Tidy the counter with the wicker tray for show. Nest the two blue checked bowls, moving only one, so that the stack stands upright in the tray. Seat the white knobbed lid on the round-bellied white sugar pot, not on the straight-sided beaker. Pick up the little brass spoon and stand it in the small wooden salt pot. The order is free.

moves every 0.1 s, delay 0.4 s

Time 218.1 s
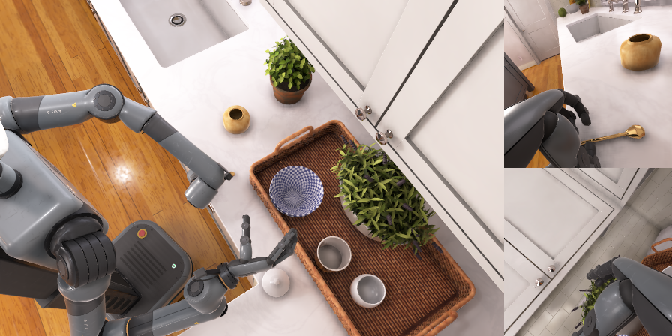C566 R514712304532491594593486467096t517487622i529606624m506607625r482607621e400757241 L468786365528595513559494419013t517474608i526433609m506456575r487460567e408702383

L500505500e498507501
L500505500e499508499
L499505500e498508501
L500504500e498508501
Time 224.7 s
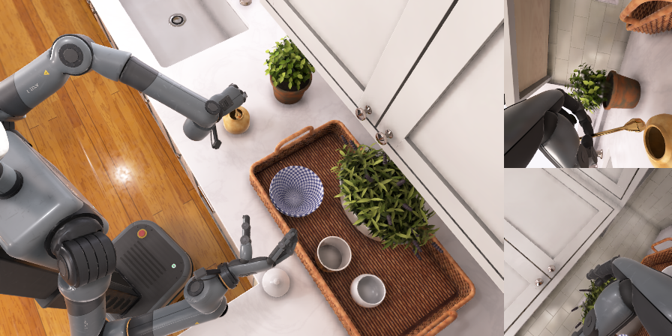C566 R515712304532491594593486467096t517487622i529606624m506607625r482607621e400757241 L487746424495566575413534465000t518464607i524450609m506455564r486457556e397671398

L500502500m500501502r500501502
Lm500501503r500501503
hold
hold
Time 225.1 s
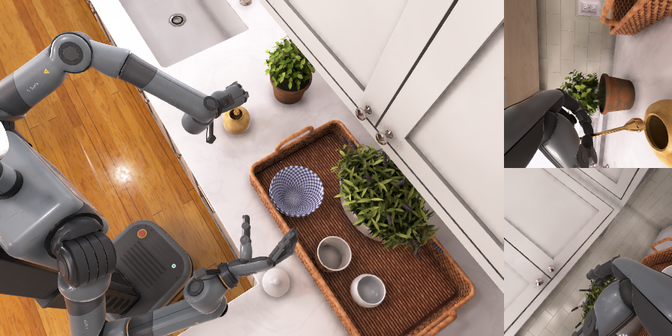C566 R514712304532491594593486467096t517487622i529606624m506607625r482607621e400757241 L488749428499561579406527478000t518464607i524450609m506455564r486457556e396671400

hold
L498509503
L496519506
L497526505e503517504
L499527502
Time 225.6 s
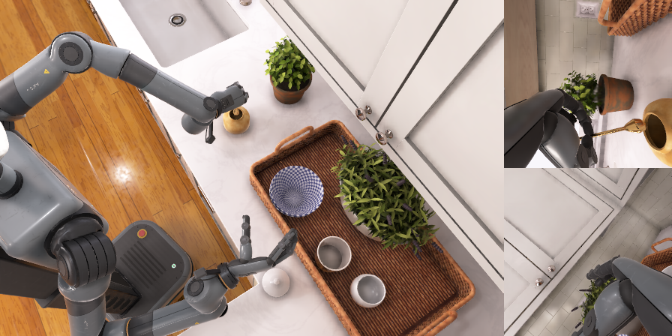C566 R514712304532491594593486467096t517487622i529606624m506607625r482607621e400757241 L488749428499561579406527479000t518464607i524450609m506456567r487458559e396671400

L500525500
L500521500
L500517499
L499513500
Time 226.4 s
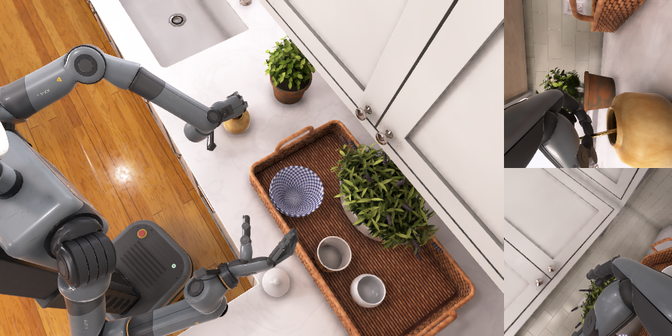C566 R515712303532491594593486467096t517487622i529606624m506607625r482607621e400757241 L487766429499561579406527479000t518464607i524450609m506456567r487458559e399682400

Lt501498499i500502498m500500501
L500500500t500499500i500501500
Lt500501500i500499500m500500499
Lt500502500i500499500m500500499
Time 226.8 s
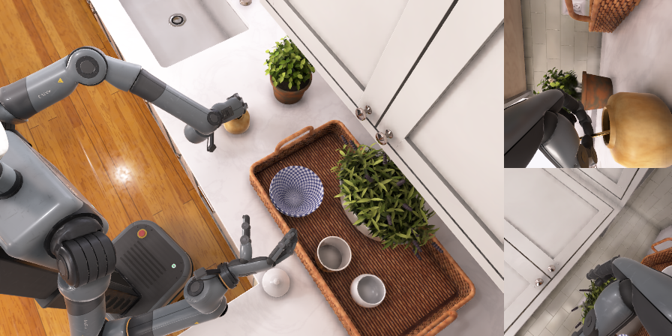C566 R514712304532491594593486467096t517487622i529606624m506607625r482607621e400757241 L487767429500561579406527479000t518464607i524450609m506456567r487458559e399684400

Lt500502500i500498500
L499498498t500503500i500496500m500500501r500500501
L499492494t500508501i501488500m500500504r500501504
L500485491t500507501m500500506r500501505
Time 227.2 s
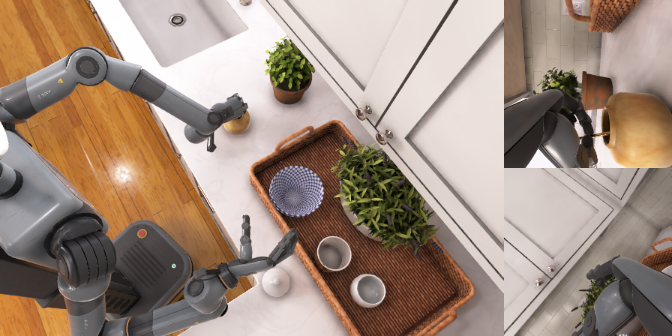C566 R514712304532491594593486467096t517487622i529606624m506607625r482607621e400757241 L487767429500561579406527479000t518465608i524449609m506456567r487458559e400684400

L500477490t500503500m500500506r500501505
L499473490t500499499m500500504
L500475491
L500481494m500500501r500500501
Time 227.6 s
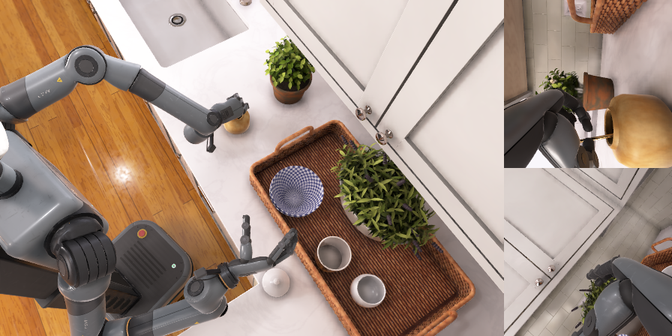C566 R515712304532491594593486467096t517487622i529606624m506607625r482607621e400757241 L487765428500561579406527479006t518471608i525441609m506456569r487459562e399683400

L500489497m500500501
hold
hold
hold
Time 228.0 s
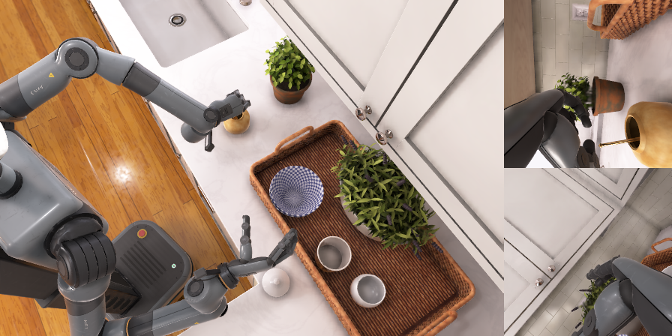C566 R514712303532491594593486467096t517487622i529606624m506607625r482607621e400757241 L487755424500561579406527479008t518471607i525436609m506456574r487459566e398675399

Rm500499500
Rm500485500r501492501
Rm500453486r503463497
Ri500499500m500445466r505438472
Rm500459455r504448451
Rm500483466r501474456
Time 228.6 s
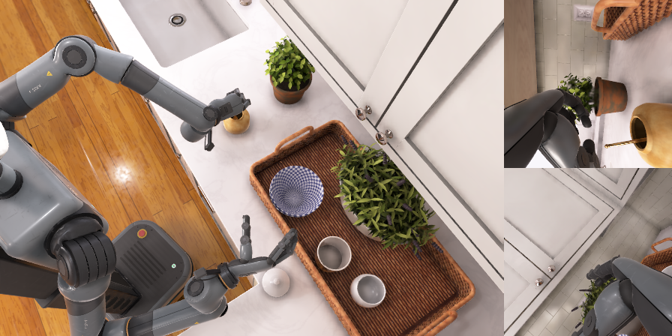C566 R514712304532491594593486467096t517487622i529606624m506607625r482607621e400757241 L487753423499561579406527479008t518471607i525436609m506456575r487459566e397673399

hold
Rm500499494r500498493
Rr500500495
R500502499499500501500t500505502i499490502r500501495
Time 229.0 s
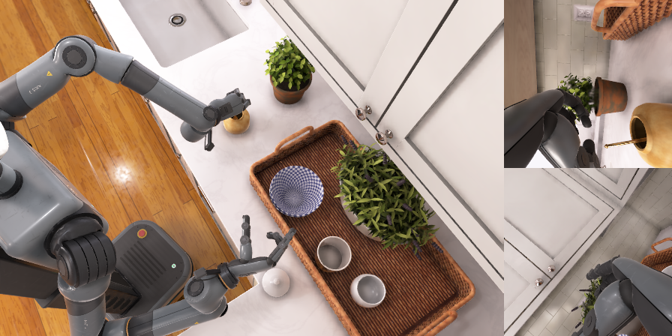C566 R514712304532491594593486467073t517487622i529605624m506549592r487545594e400757241 L487753423499561579406527479008t518471607i525436609m506456575r487459566e397673399

R500506497498501502500t500511502i498484502r500501497
R500511494497502504500i499485501
R500515491496502505500t500511500i499490499
R501520488494503507500t500511500i499490500
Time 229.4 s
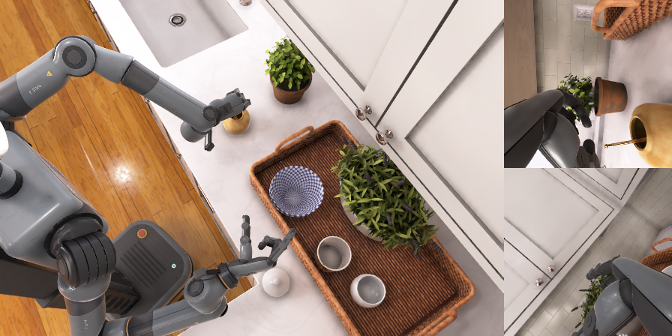C566 R514712304532491594593486467071t517487622i529605624m506544575r487539570e400757241 L487753423500561579406527479008t518471607i525436609m506456575r487459566e397673399

R502524487493503508500t500510500i499488500
R502526486492503509500t500511500i499488500
R502526485492504509500t500510500i499489500e493480484
R501526485492504510500t500509500i500494500e493486490
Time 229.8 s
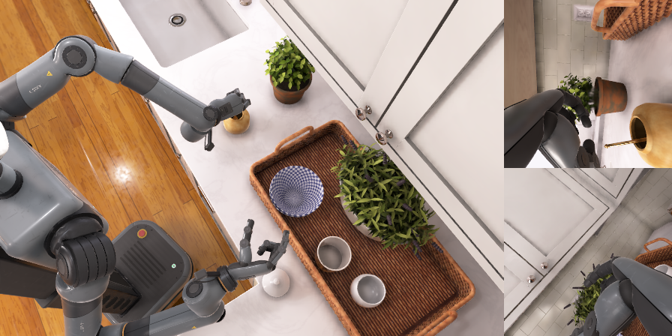C566 R515717301534497594593490465050t517499624i527587625m506544575r487540567e398753237 L487753423499561579406527479008t518471607i525436609m506456575r487459566e397673399

R501527485492504510500t500508500i500496500e495491494
R502527485491504510500t500508500e495500501
R502527485491504510500t500504499i499492498m500500499r500500499e497503504
R502527485492504510500t500501500i500500499m500499500r500500499
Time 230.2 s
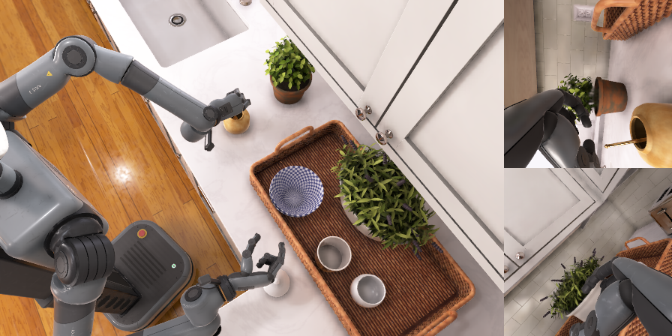C566 R516728295539512591592497461030t517513624i526573625m506544575r487540567e395744229 L487753423500561579406527479008t518471607i525436609m506456575r487459566e397673399

R502527485492504509500t500502500i500499500m500500501
R502526485492504509500i501504501m500500501r500500501
R502527485492504510500r500500501
R503528486491504510500
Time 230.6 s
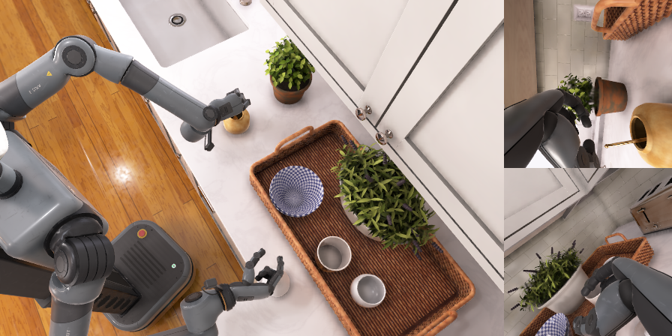C566 R517740288541529587589505456018t517522624i525567625m506544575r487540567e393743229 L487753423500561579406527479008t518471607i525436609m506456575r487459566e397673399

R503528487491504510500
R503529489492504509500
R504530492493503508500
R505529497494502507500
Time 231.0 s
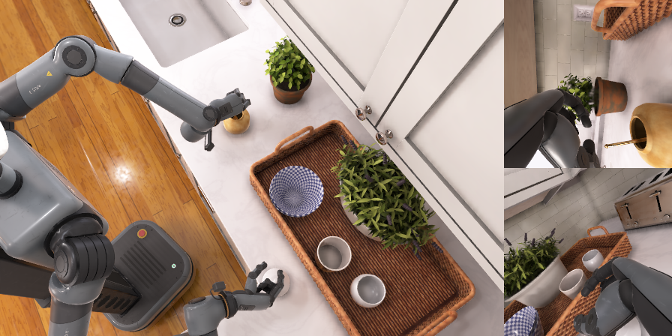C566 R517753282541544580585512449017t517523624i525569625m506544575r487540567e393742228 L487753423500561579406527479008t518471607i525436609m506456575r487459566e397673399

R505526501496502505500
R504522504497502503500e507512508
R504518505498501502500e506511508
R502512505498501502500
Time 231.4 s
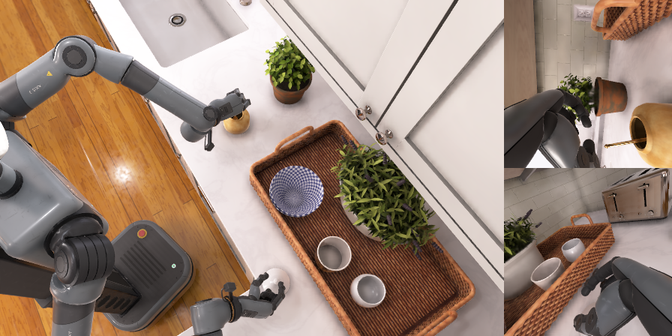C566 R519766277538558572581517443017t517523624i526569625m506544575r487540567e396742227 L487753423500561579406527479008t518471607i525436609m506456575r487459566e397673399

hold
R500500500500500500500
R500499500
hold
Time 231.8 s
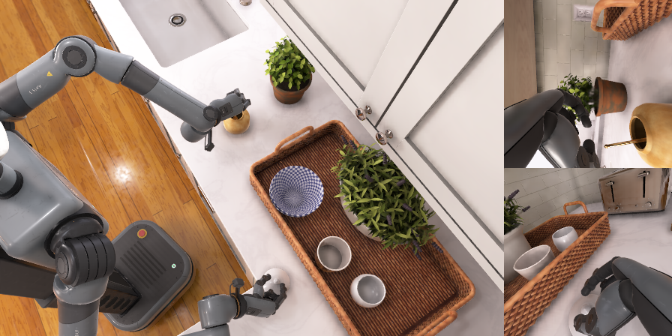C566 R521776278537563568578519441017t517523624i526569625m506544575r487540567e399747230 L487753423500561579406527479008t518471607i525436609m506456575r487459566e397673399

R500501500
R501503499
R502504499
R502504499
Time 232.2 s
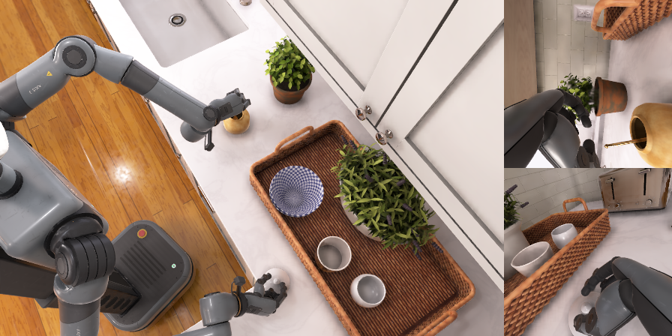C566 R521777278536564568578519440017t517523624i526569625m506544575r487540567e400747230 L487753423500561579406527479008t518471607i525436609m506456575r487459566e397673399

R501505499
R501505500
R500505500
R500504500
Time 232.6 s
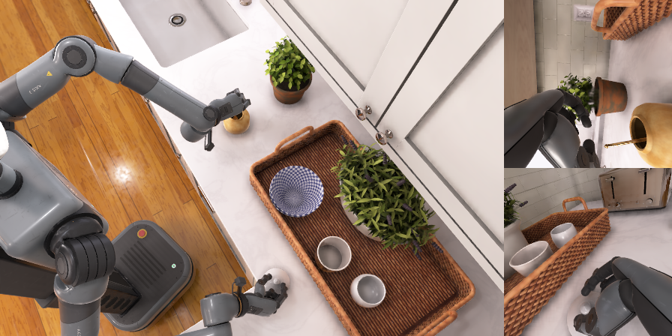C566 R522779278536564568578519440017t517523624i526569625m506544575r487540567e400747230 L487753423500561579406527479008t518471607i525436609m506456575r487459566e397673399

R500504499
R500504500
R499505500
R500505500
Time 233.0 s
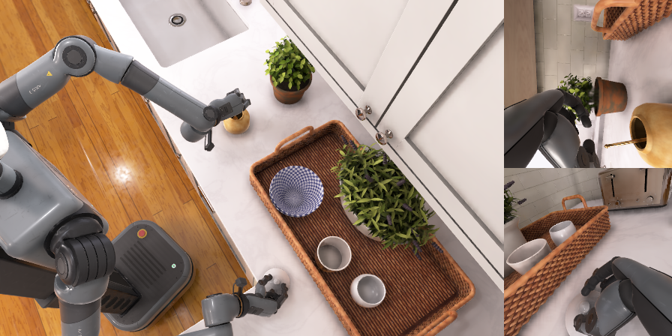C566 R522781278536564568578519440017t517523624i526569625m506544575r487540567e401748230 L487753423500561579406527479008t518471607i525436609m506456575r487459566e397673399

R500505500
R500504500
R499505500
R500500500
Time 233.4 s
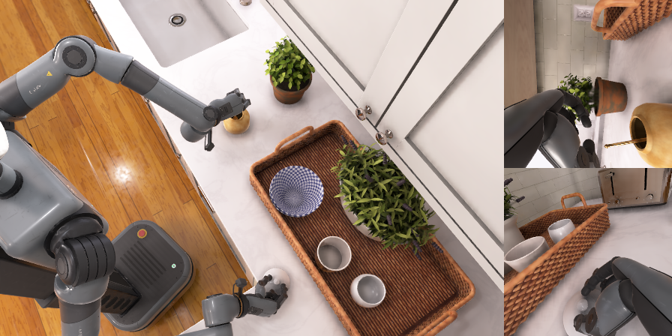C566 R522783278536564568578519440017t517523624i526569625m506544575r487540567e400748231 L487753423500561579406527479008t518471607i525436609m506456575r487459566e397673399

Rt499500500
Ri500499500
R500500500
hold
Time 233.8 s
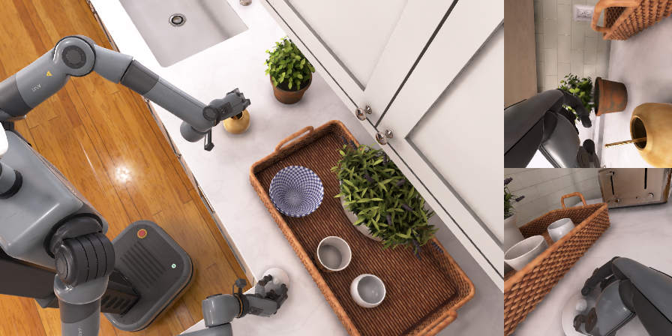C566 R522784278537564568578518440018t518523624i526570625m506544575r487540567e400748231 L487753423500561579406527479008t518471607i525436609m506456575r487459566e397673399

Rt499501500
hold
R500499500t500501500i500496500
R499497500i499490500
R499497500t500502500i499492500
R499498501t501508499i500496499m500500499r500500499
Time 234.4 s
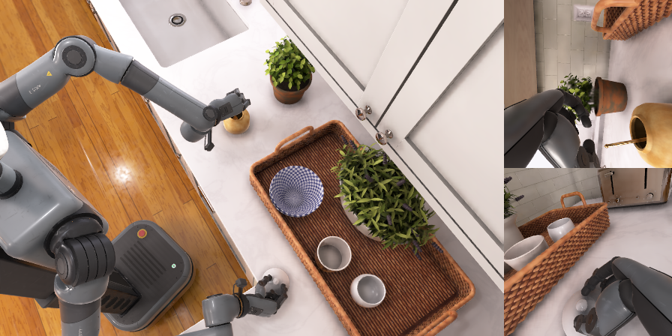C566 R522783278536564568578519440017t517523624i526569625m506544575r487540567e401748231 L487753423500561579406527479008t518471607i525436609m506456575r487459566e397673399

Rt501513497i500494497m500500497r500500497
Rt500503500i500496500m500500499r500500499
Rt500499500i500499500m500500501r500500501
Rt501502500i500496499m500500499r500500499
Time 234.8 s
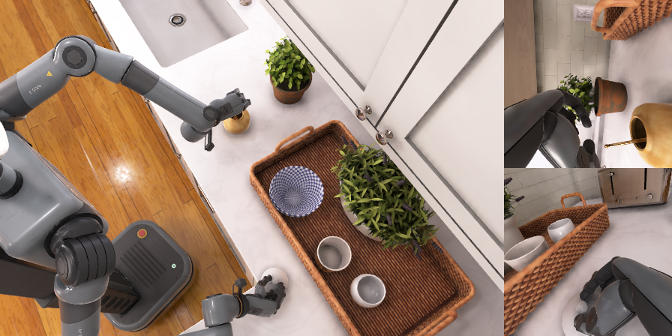C566 R522783278536564567578519440012t517524624i525561625m506544575r487540567e400748231 L487753423499561579406527479008t518471607i525436609m506456575r487459566e397673399

Rt501504499m500500497r500500497
Rt501506499i500496499
R500495500t500506499i500496499m500500497r500500497
R500484500i500495499m500500497r500500497
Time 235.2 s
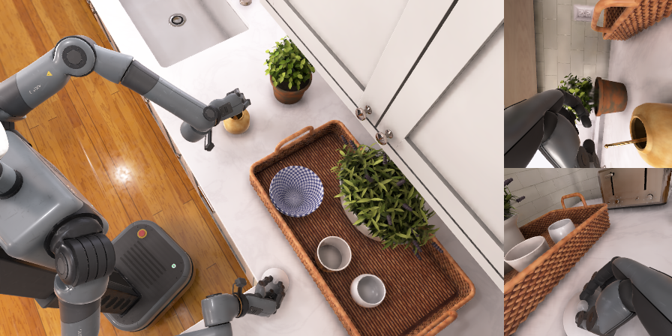C566 R522782278536564568578519440007t517528623i525559624m506544574r487540566e400748231 L487753423500561579406527479008t518471607i525436609m506456575r487459566e397673399

R503474498499501500500m500500497
R510467496499502500500t501506498i499493498m500500497r500501497
R518465494500503500500t501507498m500500497
R528466491500504500500m500500497r500501498
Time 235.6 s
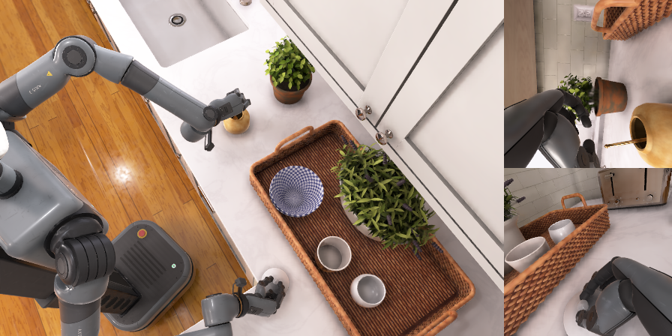C566 R522781278536564568578519440005t517530623i525559624m506544570r487540562e400748230 L487753423499561579406527479008t518471607i525436609m506456575r487459566e397673399

R535469489500505500500t502508499r500501498e537502498
R539473487500506500500i499493498m500501498
R541478486500507500500t502508498r500501499
R544483486500507499500i499492497
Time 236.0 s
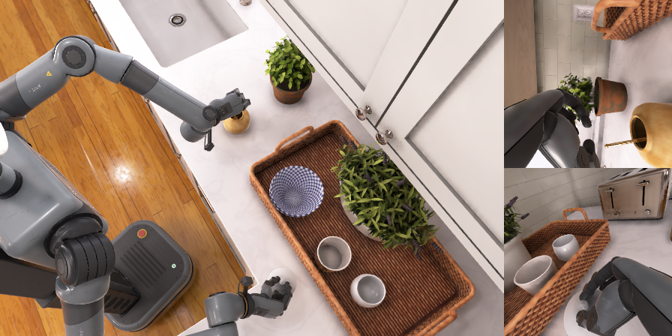C566 R527767276539565566576518438005t516530623i525558624m506544566r487541559e406746228 L487753423500561579406527479008t518471607i525436609m506456575r487459566e397673399

R545488485500507499500t502509497i499490496
R545494485500507500500t502511497i499489496e539496509
R543499486500507500500t502513497i499489496e536497512
R539502488499506500500e531496511
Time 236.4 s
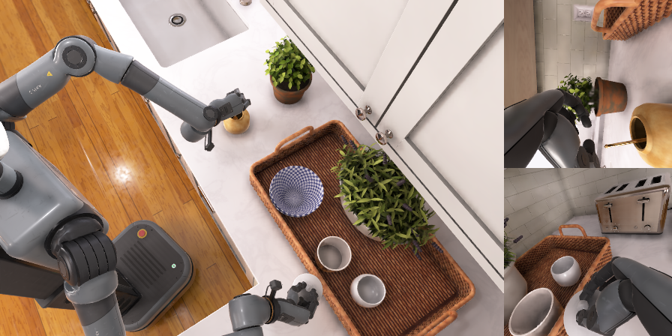C566 R545756270544564562570519431005t516530623i525558625m506545564r486542557e422746227 L487753423500561579406527479008t518471607i525436609m506456575r487459566e397673399

R532503489499505500500i499488496e525496509
R524503492
R516502494500502499500
hold
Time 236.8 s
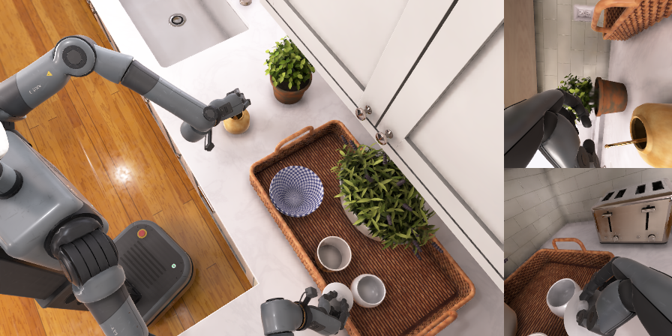C566 R564754264550564558563519425004t516531623i524558624m506545564r486543557e439744231 L487753423500561579406527479008t518471607i525436609m506456575r487459566e397673399

R501501500
hold
hold
R510501507
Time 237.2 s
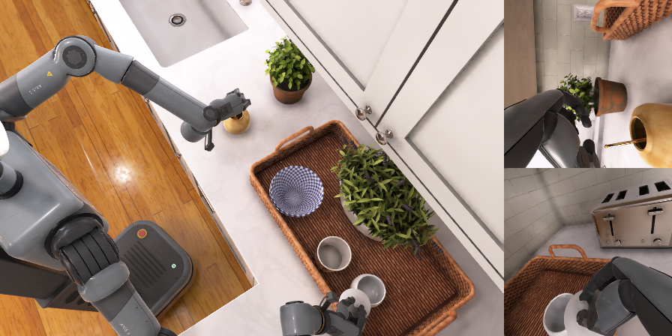C566 R574755261552564556560519422004t516531623i524558625m506545564r486543557e448742234 L487753423500561579406527479008t518471607i525436609m506456575r487459566e397673399

R521502514
R529503520
R530505522e528497522
R523509517
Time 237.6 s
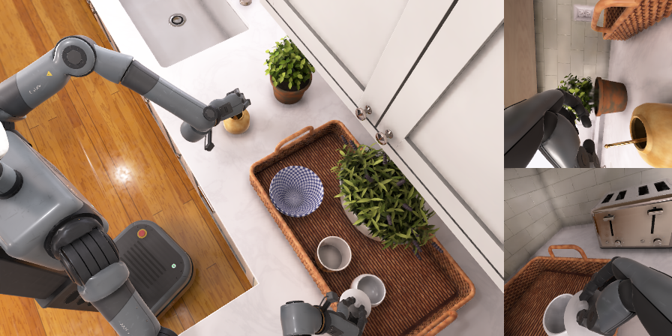C566 R574755261553564556560518422004t516531623i524558625m506545564r486543557e448742234 L487753423500561579406527479008t518471607i525436609m506456575r487459566e397673399

R514513511t504513496i499488495
R505510504
hold
R499500500
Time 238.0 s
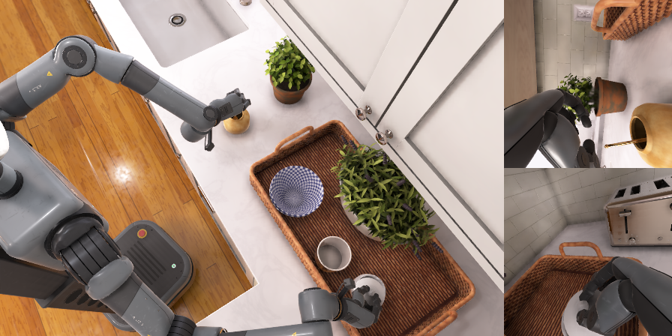C566 R586757270552564556560519422004t516531623i524558625m506545564r486543557e458740241 L487753423499561579406527479008t518471607i525436609m506456575r487459566e397673399

hold
hold
R500499500
hold
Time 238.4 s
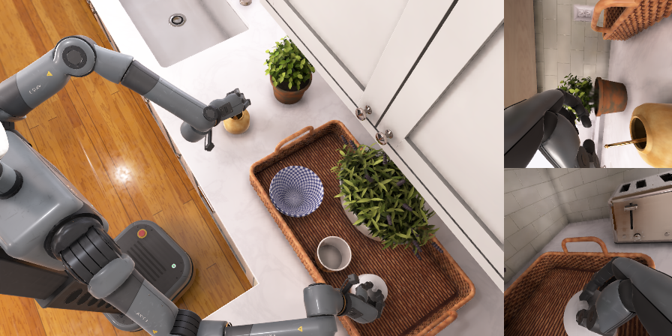C566 R588761271553564556560518422004t517530623i524558625m506545564r486543557e461741245 L487753423500561579406527479008t518471607i525436609m506456575r487459566e397673399

hold
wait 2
R500501501
R500503501
R500504500
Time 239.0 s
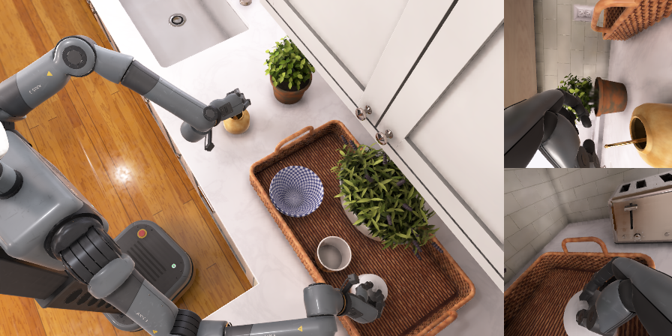C566 R588760271553564556560518422004t517530623i524558625m506545564r486543557e461741245 L487753423500561579406527479008t518471607i525436609m506456575r487459566e397673399

R500504500
R500505500
R499505500
R499504500
R500506500
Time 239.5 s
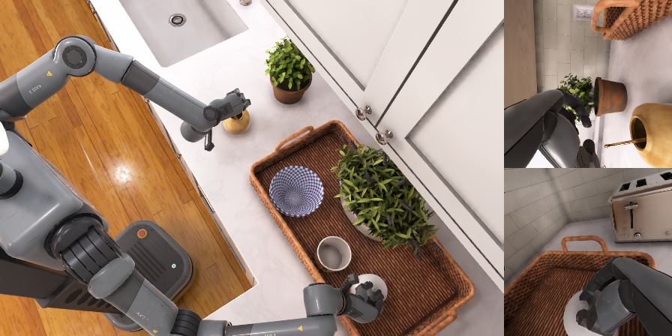C566 R588762271553564556560518422004t517530623i524558625m506545564r486543557e461741245 L487753423499561579406527479008t518471607i525436609m506456575r487459566e397673399

R500500500500500500500
hold
hold
hold
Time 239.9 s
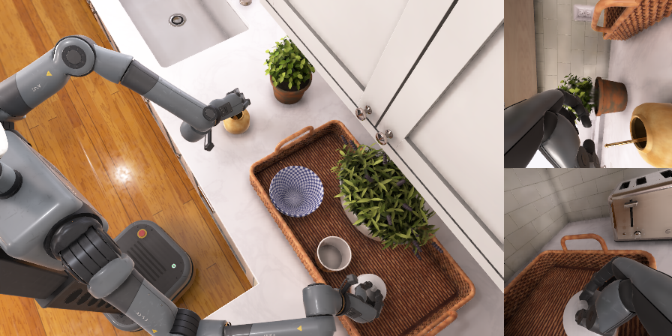C566 R588763271553564556560518422005t518530623i524558624m506545564r486543557e461741245 L487753423500561579406527479008t518471607i525436609m506456575r487459566e397673399

Rt501513497
hold
Rt501511497i499490496
Rt501505499i500495499
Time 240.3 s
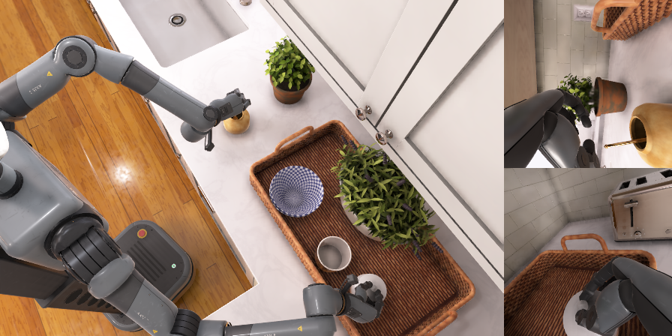C566 R588763271553564556560518422005t518530623i524557624m506545564r486543557e461741245 L487753423499561579406527479008t518471607i525436609m506456575r487459566e397673399

R500499500t501500500i500501500
Rt500499500
R500498500t500498500i500501500
Rt500498500i500502500
R500498500t500496500i500504500
R500498501t500492500i501511500m500499505r500499504
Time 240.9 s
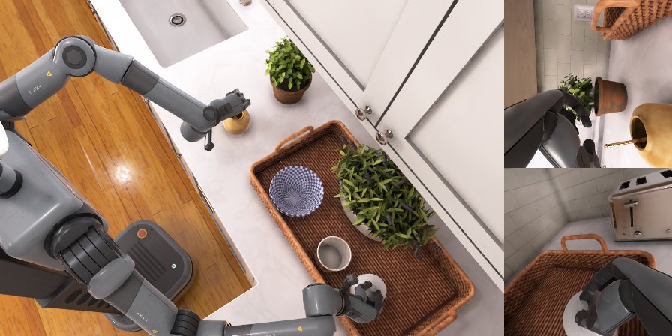C566 R588763271553564556560518422007t517529624i525559625m506545564r486543557e461741245 L487753423500561579406527479008t518471607i525436609m506456575r487459566e397673399

R499497501t500487500i502516500m500498507r500498506
R497489499t500484499i502518500m500499507r500498507
R495478495t500487500i502514500m500500506r500499505
R490465491t500493500r500500504
